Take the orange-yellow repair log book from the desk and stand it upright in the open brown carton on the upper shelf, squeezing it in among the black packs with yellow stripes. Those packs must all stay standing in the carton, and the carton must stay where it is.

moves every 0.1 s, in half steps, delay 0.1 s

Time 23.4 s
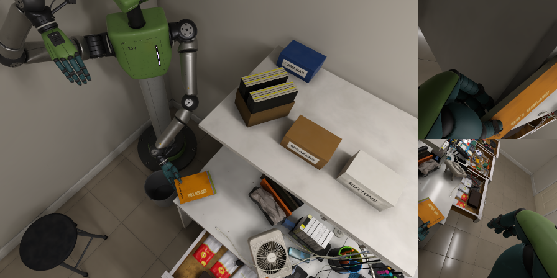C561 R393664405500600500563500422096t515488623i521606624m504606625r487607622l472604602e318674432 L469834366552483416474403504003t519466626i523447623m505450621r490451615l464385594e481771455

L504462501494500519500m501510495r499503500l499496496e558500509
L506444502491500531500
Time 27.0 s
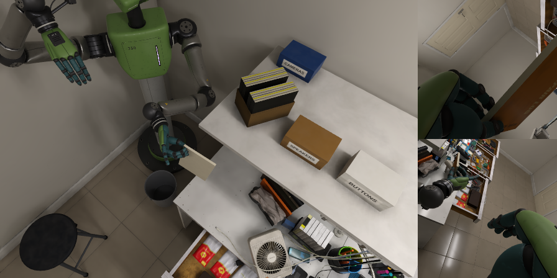C561 R393664405500600500563500422096t515488623i521606624m504606625r487607622l472604602e318674432 L484720356593501465535483592002t520467626i523448622m503452620r489455614l461377585e502749446

L508370502
L507372504
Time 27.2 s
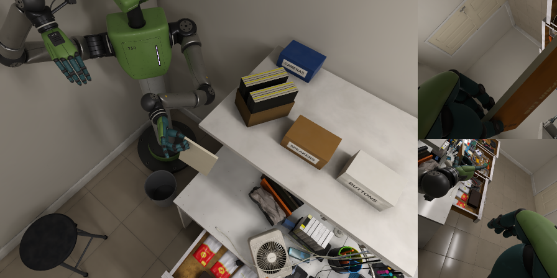C561 R393664405500600500563500422096t515488623i521606624m504606625r487607622l472604602e318674432 L485706356594501465535483592002t520467626i523448622m503452620r489455614l461377585e501741443

L506368506e491412481
L506370506e490408484
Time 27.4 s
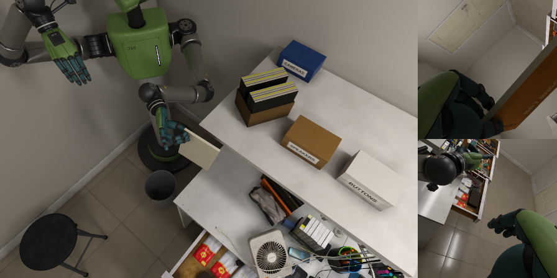C561 R393664405500600500563500422096t515488623i521606624m504606625r487607622l472604602e318674432 L486689356594501465535483592002t520467626i523448622m503452620r489455614l461377585e500732440

L508368507
L508370507
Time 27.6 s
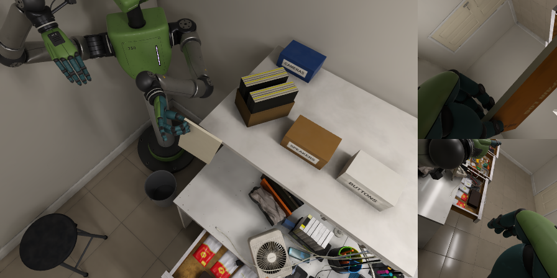C561 R393664405500600500563500422096t515488623i521606624m504606625r487607622l472604602e318674432 L487678357594501465535483592002t520467626i523448622m503452620r489455614l461377585e499722438

L506368506
L506370506499502497500e479394508
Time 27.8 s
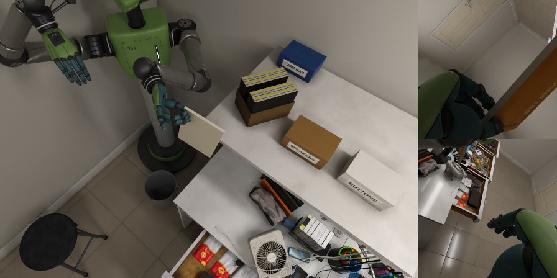C561 R393664405500600500563500422096t515488623i521606624m504606625r487607622l472604602e318674432 L488660357594501465534483592002t520467626i523448622m503452620r489455614l461377585e496712437

L506370506e483384520
L510376509e484376531
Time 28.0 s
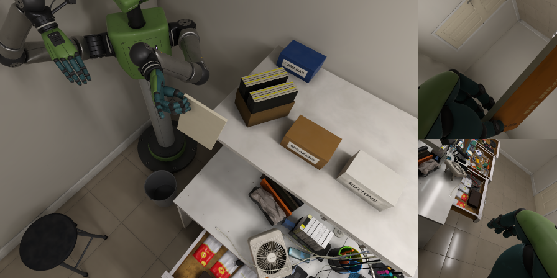C561 R393664405500600500563500422096t515488623i521606624m504606625r487607622l472604602e318674432 L489646358594501465535483592002t520467626i523448622m503452620r489455614l461377585e493700438

L514382510498498499500e485374543
L526400516498490499500e485390548
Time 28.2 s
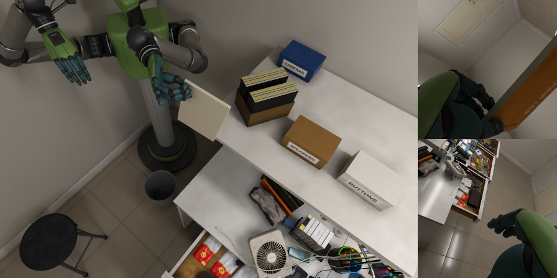C561 R393664405500600500563500422096t515488623i521606624m504606625r487607622l472604602e318674432 L490633359594501465534483592002t520467626i523448622m503452620r489455614l461377585e492687441

L540420525496484499500e486414544
L559444533494478498500e500444534
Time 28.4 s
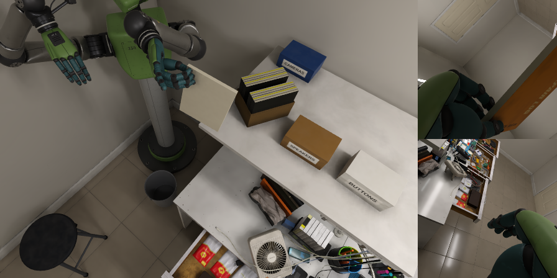C561 R393664405500600500563500422096t515488623i521606624m504606625r487607622l472604602e318674432 L493622361595500470529483594002t520467626i523448622m503452620r489455614l461377585e490674446

L573462541494470498500
L584480547494464500500
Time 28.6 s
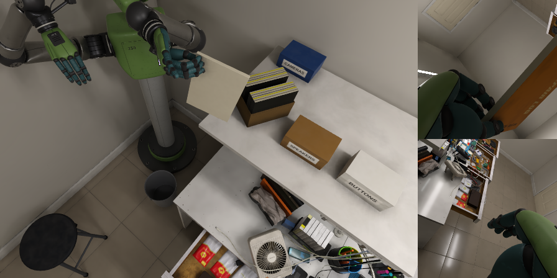C561 R393664405500600500563500422096t515488623i521606624m504606625r487607622l472604602e318674432 L500617365598499479520485597002t520467626i523448622m503452620r489455614l461377585e489667450

L589488550492460500500
L589496550492460498500
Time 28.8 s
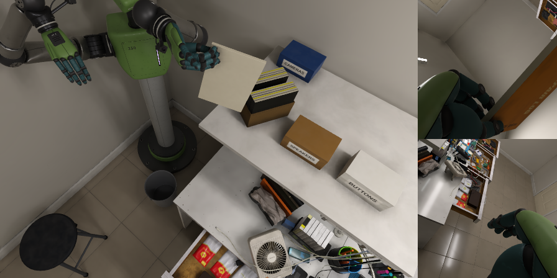C561 R393664405500600500563500422096t515488623i521606624m504606625r487607622l472604602e318674432 L510615371600499493507488599002t520467626i523448622m503452620r489455614l461377585e491666452

L589498550497460497500
L586502547499462497500
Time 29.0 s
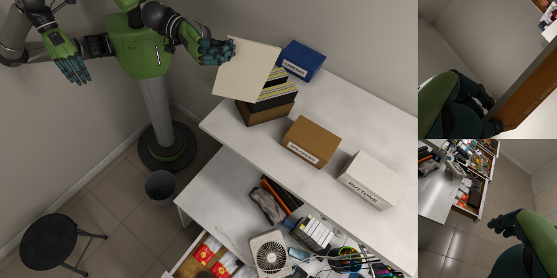C561 R393664405500600500563500422096t515488623i521606624m504606625r487607622l472604602e318674432 L520614377600498508492490599002t520467626i523448622m503452620r489455614l461377585e494666453

L580502546499466497500
L575506542501468498500
